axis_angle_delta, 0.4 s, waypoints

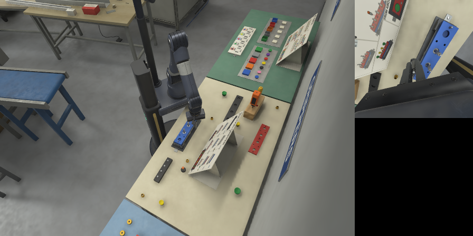R 39 -342 141, 1 0 -100, -97 23 -1, 11. Base. Camera -300 -1100 1356, 17 57 -81, 92 -39 -9

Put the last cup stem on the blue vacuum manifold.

position: -10.4 -0.8 -1.0; rotation: 0.02 0.01 -1.00 19.3; gripper: 0.0
base: 0.0 0.0 0.0
